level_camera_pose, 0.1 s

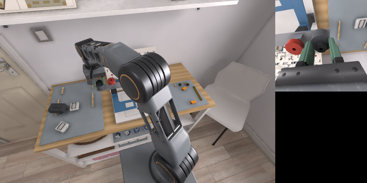R -210 446 448, 1 100 -1, -95 0 -30, 37. Base. Head -15 50. Camera 737, 0 77 64, 100 0 0
R448612362501600499405500470037 B500500500 E500500

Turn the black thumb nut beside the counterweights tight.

R448612362501600500412500453037
